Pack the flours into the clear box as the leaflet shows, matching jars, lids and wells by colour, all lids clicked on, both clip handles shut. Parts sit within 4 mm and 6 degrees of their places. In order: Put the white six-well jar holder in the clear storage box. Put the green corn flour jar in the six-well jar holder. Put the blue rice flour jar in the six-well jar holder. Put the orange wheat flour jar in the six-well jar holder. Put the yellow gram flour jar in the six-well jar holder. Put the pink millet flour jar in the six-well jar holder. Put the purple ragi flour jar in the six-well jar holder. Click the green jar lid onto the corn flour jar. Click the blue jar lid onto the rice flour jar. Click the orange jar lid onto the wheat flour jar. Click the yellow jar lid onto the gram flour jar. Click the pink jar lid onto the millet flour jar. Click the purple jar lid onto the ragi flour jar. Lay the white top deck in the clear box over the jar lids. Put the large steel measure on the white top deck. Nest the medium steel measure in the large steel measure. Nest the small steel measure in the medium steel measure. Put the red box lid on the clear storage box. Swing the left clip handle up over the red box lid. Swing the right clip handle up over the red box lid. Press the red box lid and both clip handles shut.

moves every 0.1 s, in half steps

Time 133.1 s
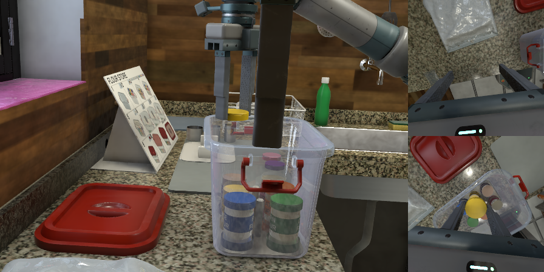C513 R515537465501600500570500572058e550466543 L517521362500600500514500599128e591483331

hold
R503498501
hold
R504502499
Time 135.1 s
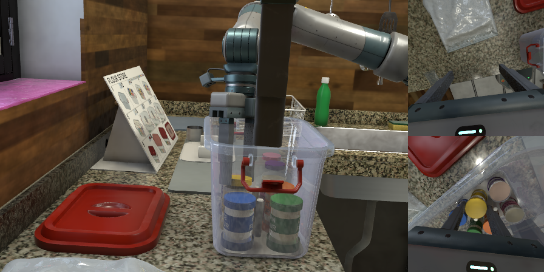C513 R518570461500599483570512571058e543484552 L517521362500600500514500599128e591483331

R502500495513500500500
R504502499520500502500
R502504499523500500500
R503506501522500501500
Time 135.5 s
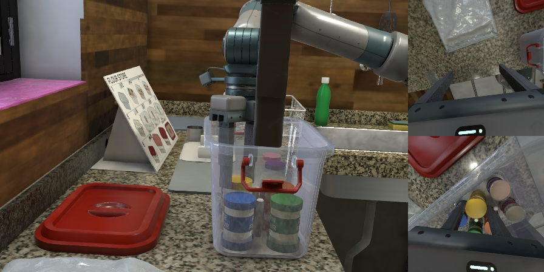C513 R518571460500600493570505571058e543483544 L517521362500600500514500599128e591483331

R502508506515500501500
R501508510
R501508510
R502510506
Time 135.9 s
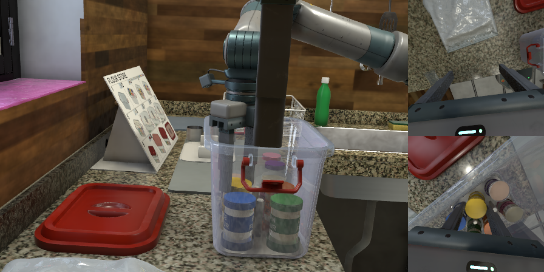C513 R518572461500600500570500572058e543482540 L517521362500600500514500599128e591483331

R501522504e497512492
R503530501
R503532501
hold
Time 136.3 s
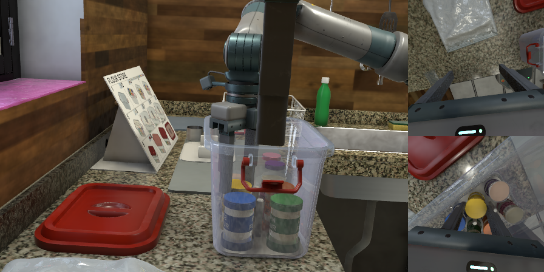C513 R519573461500600500570500571058e543483539 L518520362500600500514500599128e591483331

R501516502
R501504502
R503500501
hold
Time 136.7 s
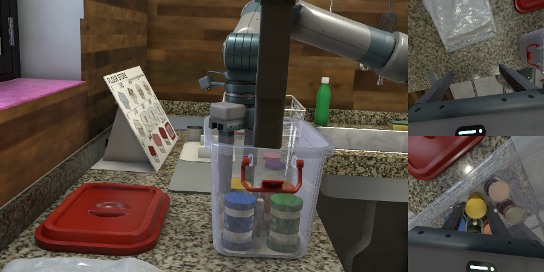C513 R518573461500600500570500572058e543483539 L517521362500600500514500599128e591483332

hold
hold
hold
R503500501500500500510
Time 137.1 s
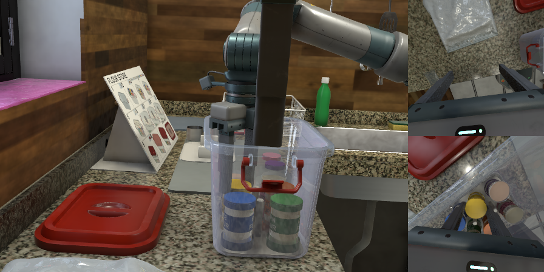C513 R518573461500600500570500572058e543482539 L517521362500600500514500599128e591483331

R503500501500500500508
hold
hold
R501494502
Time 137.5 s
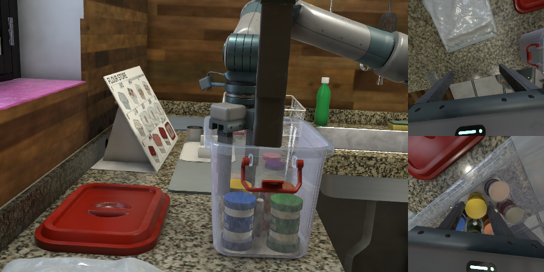C513 R518573461500600500570500572066e543483539 L517521362500600500514500599128e591483331

R501470502
R501440502
R503404501
R505380502
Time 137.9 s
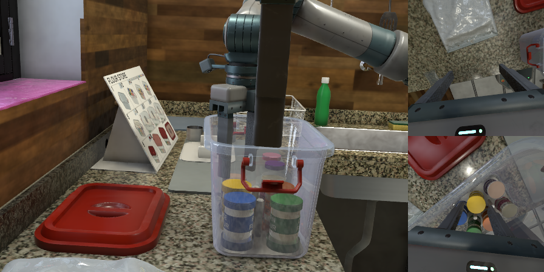C513 R518565461500600500570500572066e545478540 L517521362500600500514500599128e591483331

R506368504e525436500
R506368511e527436503
R513386538e528440531
R523410571
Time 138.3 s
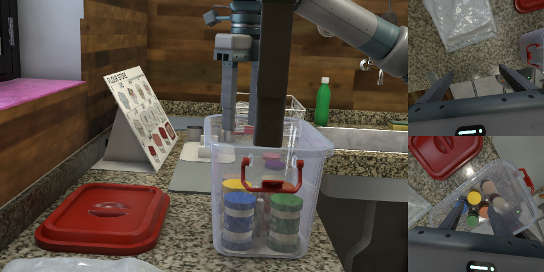C513 R519540464500600500570500572066e550466543 L517521362500600500514500599128e591483331

R530446604
R537472623500502500500
R539492630
R539498630e530492623
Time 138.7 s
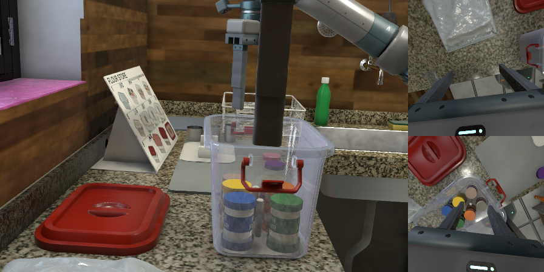C513 R525535485499600500570501571066e554461563 L517521362500600500514500599128e591483331

R539500630e536496621
R540500632501502497500e542500619
R540504632e545510618
R539512630e548516614
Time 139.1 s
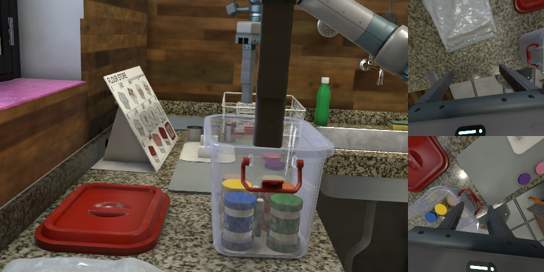C513 R532535509499600500571501570066e562460586 L517521362500600500514500599128e591483331

R539530624
R538546620
R536560615502502499500
R533566613e548550595
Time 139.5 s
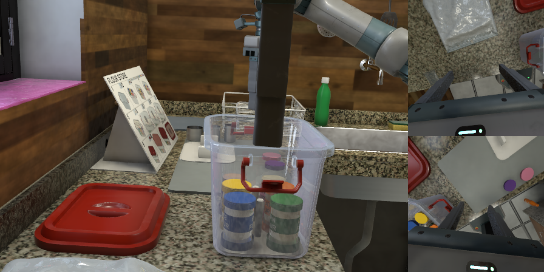C513 R538544530500600500571500570066e571467606 L517521362500600500514500599128e591483331

R533568611e553550592
R534570611e559554590
R534570611500502500500e565558590
R535570613e569562584
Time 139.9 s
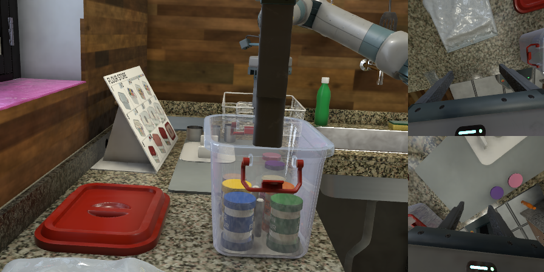C513 R544557550499600500572501569066e582476623 L517521362500600500514500599128e591483331

R533568613e575562580
R534568611
R533568611
R534568611502502499500
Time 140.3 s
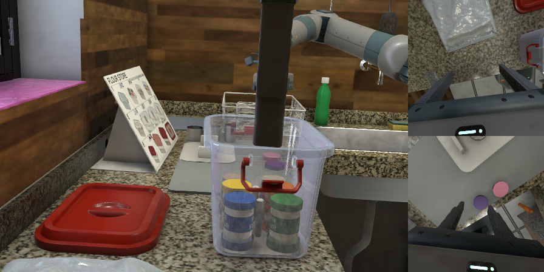C513 R549569570500600499572501569066e597488637 L517521362500600500514500599128e591483331

R533568611
R533566607e588552546
R527556590
R522542569
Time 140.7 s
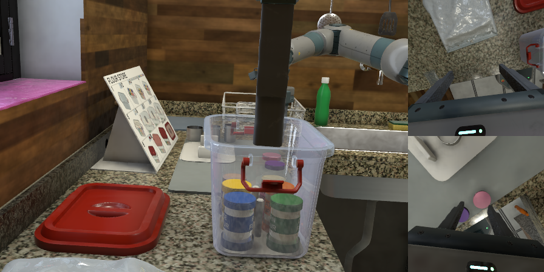C513 R554580586500600500573500569066e613498646 L517521362500600500514500599128e591483331

R514524540
hold
hold
hold
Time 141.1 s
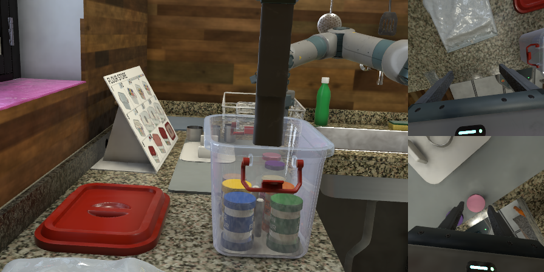C513 R555583591500600500573500569066e618501648 L517521362500600500514500599128e591483331

R500518500500500500510
R501540502
R501552502
R503550501
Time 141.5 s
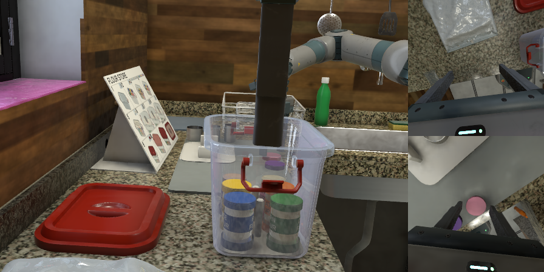C513 R555589591500600500573500569076e616503648 L517521362500600500514500599128e591483331

R503532501
hold
hold
hold
hold
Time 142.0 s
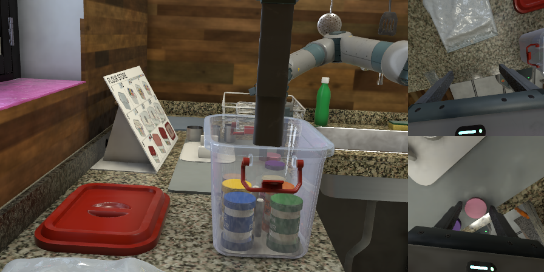C513 R555593591500600500573500569076e616505648 L517521362500600500514500599128e591483331

R502500499500500500460
R502500499500500500460
R502498499500500500460
R502498499500500500490
R502494499500500500490
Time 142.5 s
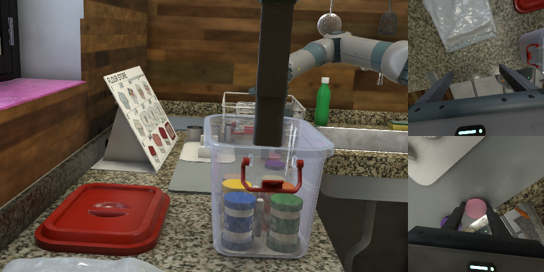C513 R555593591500600500573500568058e616505648 L517521362500600500514500599128e591483331

R501472497500500500490
R499446490
R496426463e477460489
R489416432
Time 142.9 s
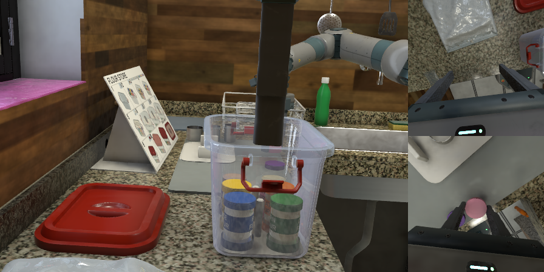C513 R555583588500600500573500568058e615502647 L517520363500600500514500599128e591483331

R485418408
R483422396500498500500
R483424391e411436444
R484424393e415432439
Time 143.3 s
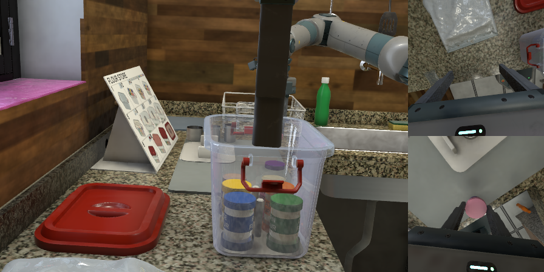C513 R551569569500600501572500569058e601491640 L517521362500600500514500599128e591483331

R484424393e417432433
R484424393498498501500e422436430
R484426393e427436424
R484426393e432438420
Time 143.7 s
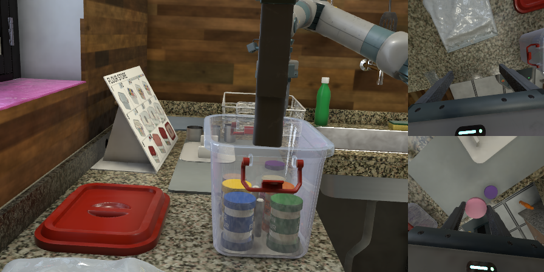C513 R548556550500600501572500570058e586478627 L517521362500600500514500599128e591483331

R482426394e436438414
R482426394498498501500e441440410
R483430391e444444407
R483436390498498501500e447450402
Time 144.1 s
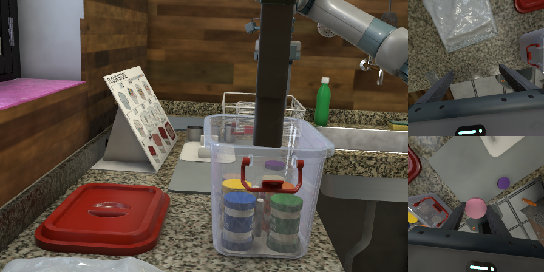C513 R544543530500600501571500570058e576467611 L517521362500600500514500599128e591483331

R481450384e444458395
R481464379498498501500e444468388
R480480376e445476384
R479490374498498501500e445484379
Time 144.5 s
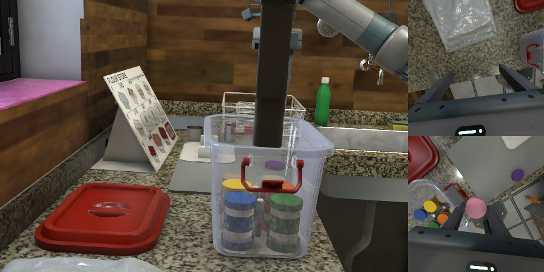C513 R540537508500600501570499571058e566460591 L517521362500600500514500599128e591483331

R479496374e449492378
R481498378498498501500e455498382
R485498397
R489498421
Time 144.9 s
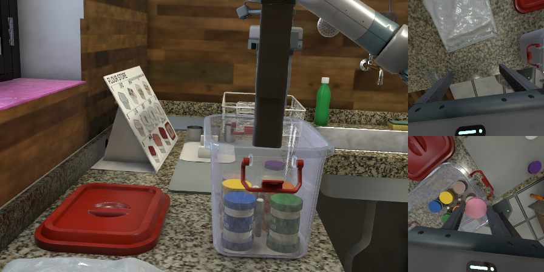C513 R537537487501600501570499572058e558458571 L517521362500600500514500599128e591483331

R496498457
R499500484
hold
hold
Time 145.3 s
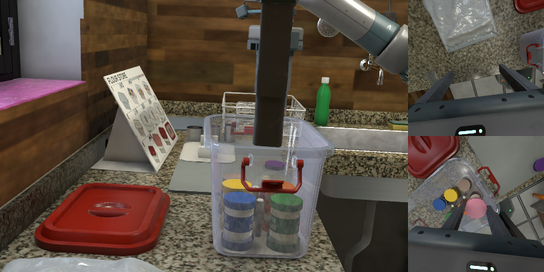C513 R536537483500600500570500572058e556458566 L517521362500600500514500599128e591483331

R503498501
hold
hold
R503498503
